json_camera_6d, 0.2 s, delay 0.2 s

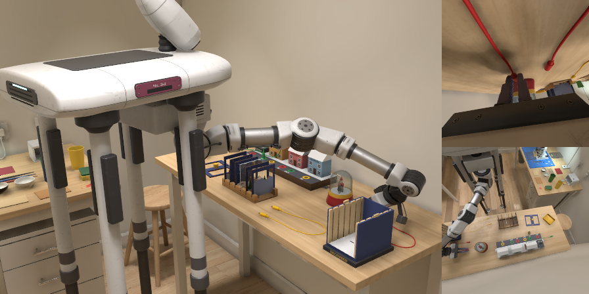R 505 215 1668, -34 47 82, -87 18 -46, 11. Base. Camera 787, -3 -94 -33
{"arm": {"position": [0.505, 0.215, 1.668], "rotation": [0.366, 0.865, -0.344, -0.867, 0.182, -0.465], "gripper": 0.011}, "base": [0.000, 0.000, 0.000]}

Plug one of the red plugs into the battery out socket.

{"arm": {"position": [0.504, 0.196, 1.661], "rotation": [0.366, 0.865, -0.344, -0.866, 0.182, -0.465], "gripper": 0.000}, "base": [0.000, 0.000, 0.000]}
